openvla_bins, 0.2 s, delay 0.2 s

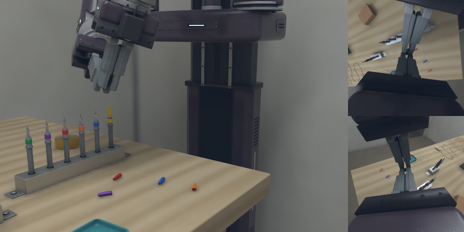R -124 -59 656, 23 60 -77, -88 -20 -43, 6. L -109 -58 625, -32 92 22, 88 21 42, 6. Camera 251, -1 -98 -22

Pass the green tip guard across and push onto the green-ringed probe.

128 128 129 128 128 128 0 129 128 127 128 128 128 93
